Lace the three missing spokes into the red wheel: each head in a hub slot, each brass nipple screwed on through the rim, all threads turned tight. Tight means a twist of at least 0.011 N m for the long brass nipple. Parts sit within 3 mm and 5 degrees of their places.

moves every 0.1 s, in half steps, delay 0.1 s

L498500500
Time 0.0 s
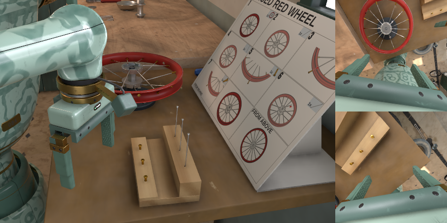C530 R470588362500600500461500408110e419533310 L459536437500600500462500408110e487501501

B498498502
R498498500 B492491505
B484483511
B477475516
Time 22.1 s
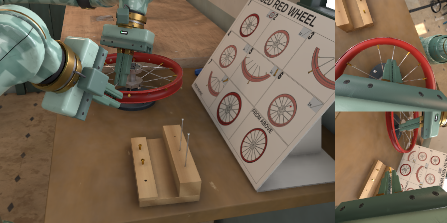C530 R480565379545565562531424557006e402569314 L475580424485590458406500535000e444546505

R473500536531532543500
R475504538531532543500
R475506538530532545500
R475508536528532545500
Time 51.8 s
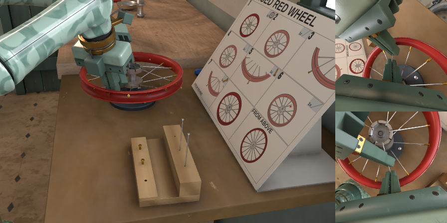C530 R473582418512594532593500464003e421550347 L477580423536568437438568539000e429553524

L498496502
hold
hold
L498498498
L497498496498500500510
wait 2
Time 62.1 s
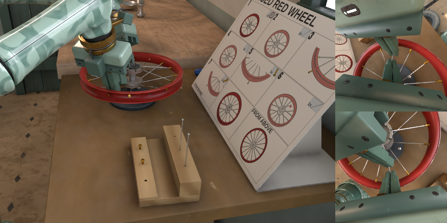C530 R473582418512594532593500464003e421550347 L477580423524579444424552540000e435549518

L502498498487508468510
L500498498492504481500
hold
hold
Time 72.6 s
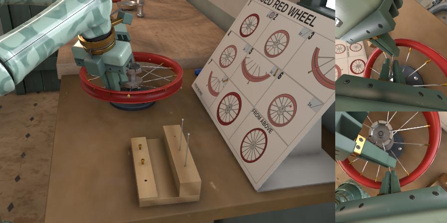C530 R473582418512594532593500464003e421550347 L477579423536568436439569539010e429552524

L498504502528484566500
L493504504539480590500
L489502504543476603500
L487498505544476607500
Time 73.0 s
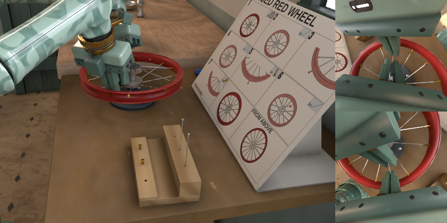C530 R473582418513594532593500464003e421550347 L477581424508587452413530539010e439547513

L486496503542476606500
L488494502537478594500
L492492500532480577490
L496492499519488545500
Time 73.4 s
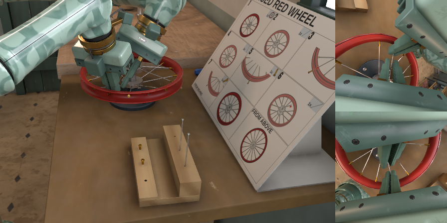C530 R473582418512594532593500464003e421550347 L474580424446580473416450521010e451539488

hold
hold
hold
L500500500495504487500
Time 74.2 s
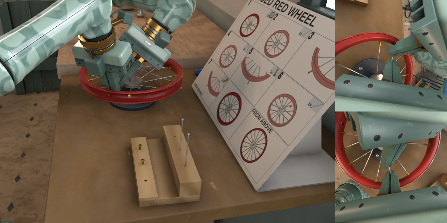C530 R473582418512594532593500464003e421550347 L474580424444579474417448519000e451539487

L504500499480512449500
L504500499480512449500
L504500499480514449500
L504498497480514449500
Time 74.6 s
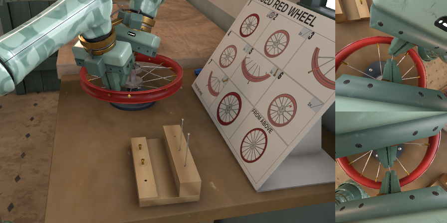C530 R473582418512594533593500464003e421550347 L475580424475590465406486532000e446541501

L504498497480512449500
L504498497480512449500
L504496497480514449500
L504496497479514447500
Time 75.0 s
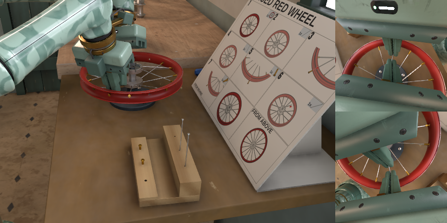C530 R473582418512594532593500464003e421550347 L476580424506588453412527539000e440546512

L504496497480512449500
L502496498483510456500
L500496498487508468510
L500498498493504483500
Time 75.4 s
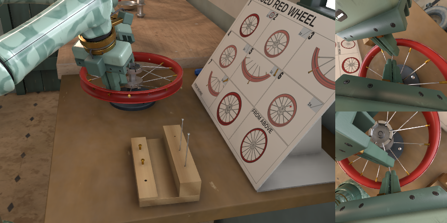C530 R473582418512594532593500464003e421550347 L477580423532573439433562540000e431551522

hold
L500500500500500500500
L498500500503498505500
L498502502515492534500
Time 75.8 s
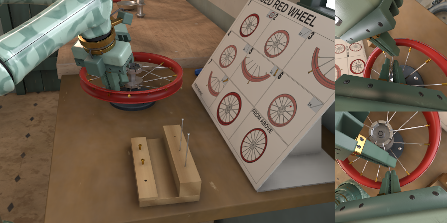C530 R473582418512594532593500464003e421550347 L477579423536568436438569539010e429552524

L496506503528484568500
L495504503537478591500
L489500504541476602500
L486496503544476607500
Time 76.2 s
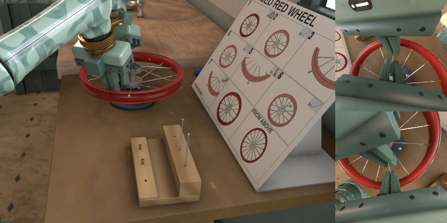C530 R473582418512594532593500464003e421550347 L477581424508587452413529539010e439547513

L486496503542476606500
L488494502537478594500
L492492500532482579500
L496492499519488545500
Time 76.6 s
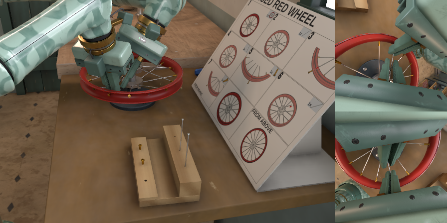C530 R473582418512594532593500464003e421550347 L474580424446580473416450521010e451539488

L498494498
hold
L498500500500500500500
L500500500
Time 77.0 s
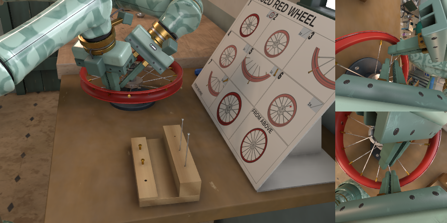C530 R473582418512594532593500464003e421550347 L474579424432570476427433512010e452538479

hold
hold
hold
L500500498500500500490
hold
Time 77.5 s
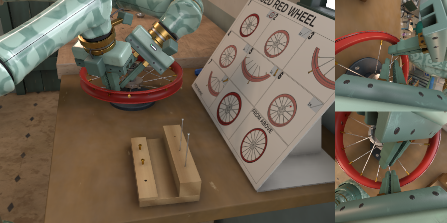C530 R473582418512594532593500464003e421550347 L474579424432569476427433512010e452538479

hold
hold
L498500498500500498500
L498500498495502487500
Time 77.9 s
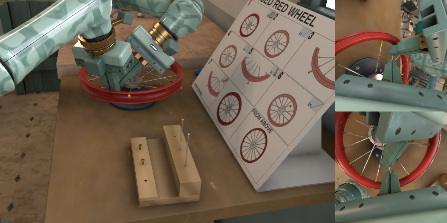C530 R473582418512594532593500464003e421550347 L474579424432569476427433512000e452538479

L500502498491506473500
L500502498484510460500
L502502498480512453500
L504502497480512451500
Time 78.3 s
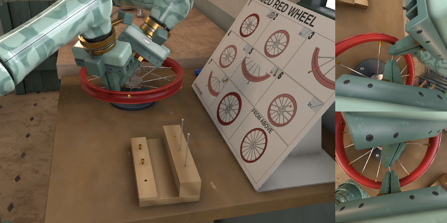C530 R473582418512594532593500464003e421550347 L475580424448581473415452521000e451539487

L504502497480512449500
L504502497480512449500
L504502497480512449500
L504500497480512449500
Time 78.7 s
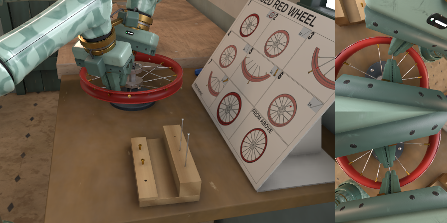C530 R473582418512594532593500464003e421550347 L475580424479591464406492533000e446542500

L503500495480512449500
L503500495480512449500
L503500495480512449500
L503498495480512449500
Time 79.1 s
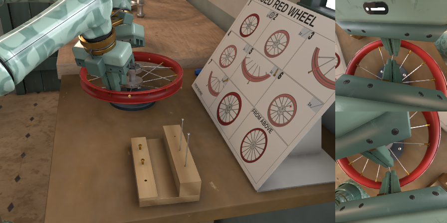C530 R473582418512594532593500464003e421550347 L476580424510586451414533540000e440546512

L503498495480512451500
L503498495481510459500
L501498496485508468510
L501500496492504481500
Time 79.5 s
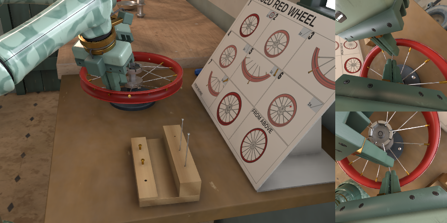C530 R473582418513594532593500464003e421550347 L477579423533571438434564539000e431551522

hold
hold
L500500502504498507500
L498502502515492534500e531480471
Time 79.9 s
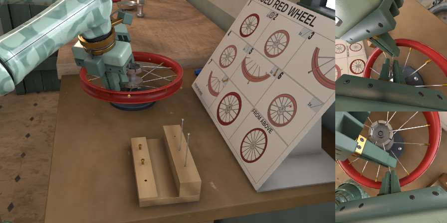C530 R473582418512594532593500464003e421550347 L477580423536568436438568538010e429552524

L496504503528484566500
L493504504537480591500
L489502504541476604500
L486498503544476607500
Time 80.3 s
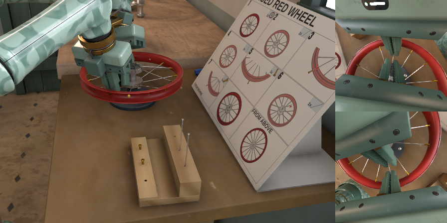C530 R473582418513594532593500464003e421550347 L476581424500589455410519538010e439547513

L486496503542476606500
L488494502537478594500
L492492502532482577490
L496492499519488545500
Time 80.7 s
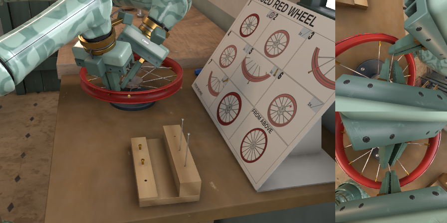C530 R473582418512594532593500464003e421550347 L474580424441577474419444518009e451539488

hold
L500498498500500502500
L500498498500500498500
L500500498495504485500
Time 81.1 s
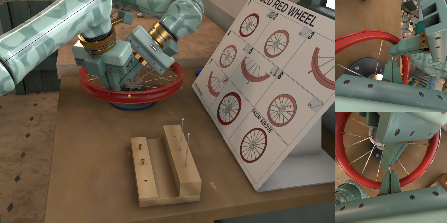C530 R473582418513594532593500464003e421550347 L474579424432569476428432512000e452538479

L502500498488506472500
L502500498484510460500
L504500497482512453500
L504500497480512449500
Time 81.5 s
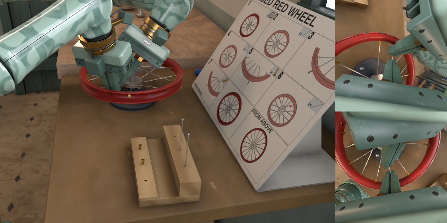C530 R473582418512594532593500464003e421550347 L474580424447581473415452521000e451539487

L504500497479512447500
L503500495479512447500
L503498495480512449500
L503498495480512451500
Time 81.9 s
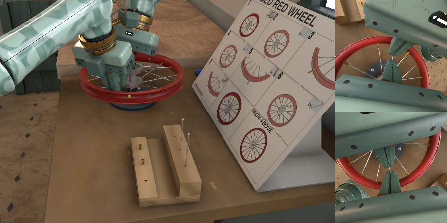C530 R473582418512594532593500464003e421550347 L475580424479591464406492533000e446541501

L503498495480514449500
L503496495480514449500
L503496495478512449500
L503496495478512449500
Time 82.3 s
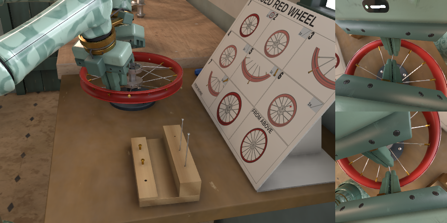C530 R473582418512594532593500464003e421550347 L476580424510587451414532540000e440546512

L503496495480512451500
L501496496483510456500
L501496496485508466510
L499498496493504483500
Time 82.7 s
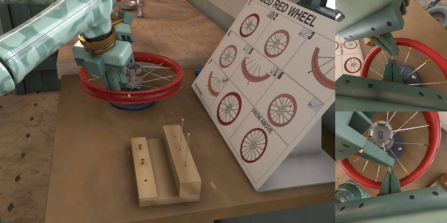C530 R473582418512594532593500464003e421550347 L477580423534571438435565539000e431550522

hold
L500502500500500500500
L500502500501498506500
L498502502513492534500
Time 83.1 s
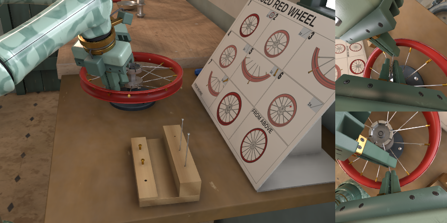C530 R473582418512594532593500464003e421550347 L477580423536568436438569538010e429551524

L496504503528484568500
L493504504539480590500e570456414
L489502504543478602500
L487496505544476605500
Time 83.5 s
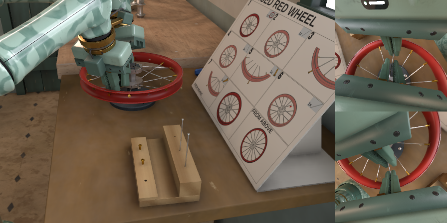C530 R473582418512594532593500464003e421550347 L476581424500589455410519538010e439546513

L486494503542476606500
L490494502538478596500
L492492500532480579490
L496492499519488545500
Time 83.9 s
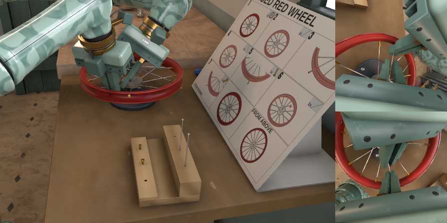C530 R473582418512594532593500464003e421550347 L474580424440576474420443518005e451539488

L498496498505496513500
L500498498496502489500
L502500498490506471500
L502500498483510458500
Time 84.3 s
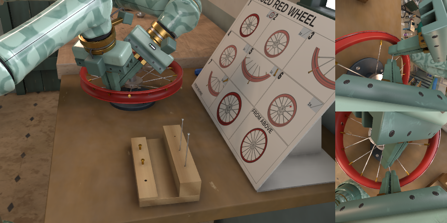C530 R473582418513594532593500464003e421550347 L474580424436573475423437514000e452538481

L504500497480512453500
L504500497480512449500
L504500497479512447500
L504500497480512449500
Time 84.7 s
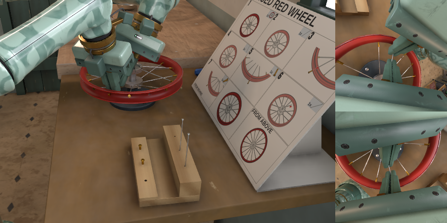C530 R473582418512594532593500464003e421550347 L475580424463587469408471528000e449539494

L504498497480512449500
L503498495480512449500
L503498495480512449500
L503498495480512449500
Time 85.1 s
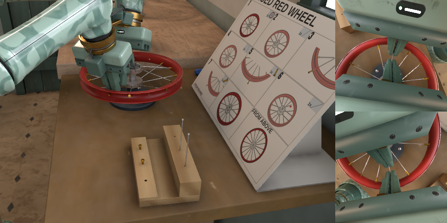C530 R473582418512594532593500464003e421550347 L476580424495590457408512537000e443543507

L503496495480512449500
L503496495480512449500
L501496496480512451500
L501496496481510457500
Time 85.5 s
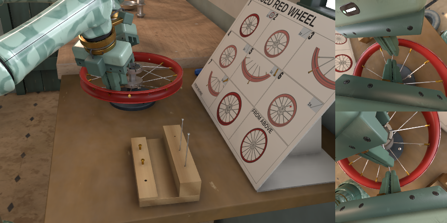C530 R473582418512594532593500464003e421550347 L477580423524579444424552540000e435548518

L499496496485508468510
L499498496493504483500
hold
L500500500500500500500
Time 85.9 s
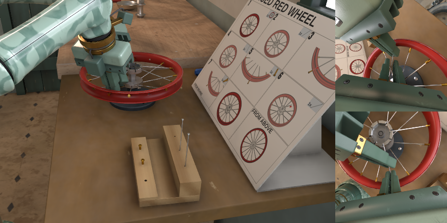C530 R473582418512594532593500464003e421550347 L477579423536568436438569538010e429551524

hold
hold
L501504504515492534500
L497504507528482570500
L493502504539478592500
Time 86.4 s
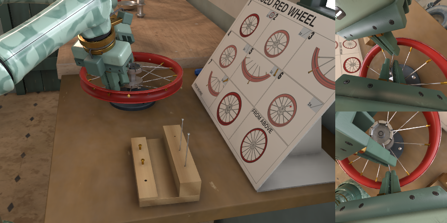C530 R473582418513594532593500464003e421550347 L477580424526577442426555540010e431550522

L488500502543476603500
L486496503543476610500
L486494503542476606500
L488492500538478596500
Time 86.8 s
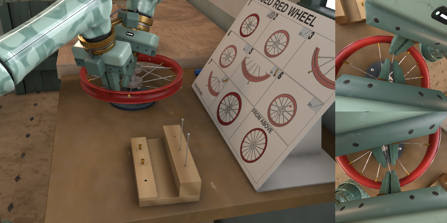C530 R473582418513594532593500464003e421550347 L475580424467589467407477529010e446542501

L490492500530482580490
L496492499517488545500
hold
L498496498502500502500
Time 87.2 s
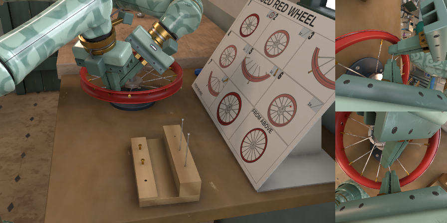C530 R473582418513594532593500464003e421550347 L474579425432569475427432512000e452538480

L498498498500502498500
L500498498495504487500
L502500498491506473500
L502500498484508460500
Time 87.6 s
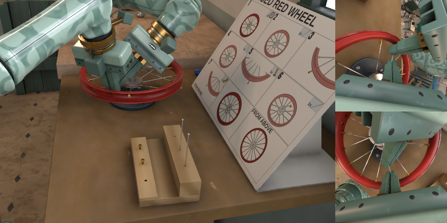C530 R473582418512594532593500464003e421550347 L474579425436573476423437514000e452538481

L504500497480512451500
L504500497480512449500
L504500497480512449500
L503498495481512449500
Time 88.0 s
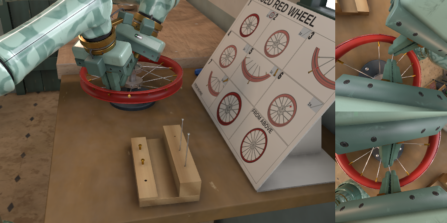C530 R473582418512594533593500464003e421550347 L475580424463587469408471527000e449540494

L503498495481512449500
L503498495480512449500
L503498495478514449500
L501496496480514449500
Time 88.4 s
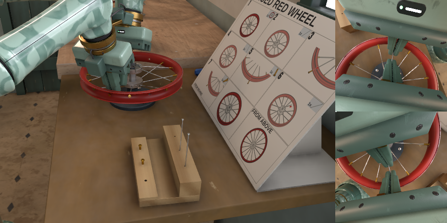C530 R473582418512594533593500464003e421550347 L476580424495590458408512537000e443543507

L501496496480512449500
L501496496480512449500
L501496496480512449500
L501496496481510457500
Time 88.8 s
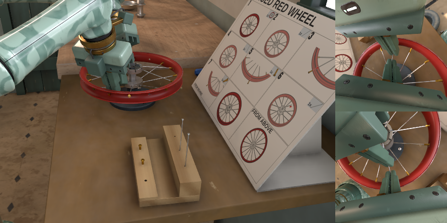C530 R473582418512594533593500464003e421550347 L477580424524579444424551540000e435548518

L499496496485508468510
L497498496493504483500
hold
hold
